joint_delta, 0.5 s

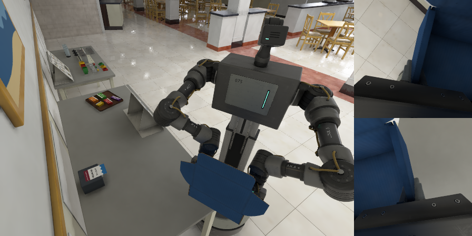R joints 83 5 -120 115 -71 -37 21, 432 -88 908, 34 -1 -94, -2 -100 0, 9. L joints 80 21 -116 120 -71 -43 9, 437 162 908, 35 0 -94, -1 -100 0, 9. Torso joints 858. Base. Camera 986 98 1764, -68 -40 -62, -52 85 3

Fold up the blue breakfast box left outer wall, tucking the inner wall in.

R500497500500497499507492 L500499500501500501500492 B518503679
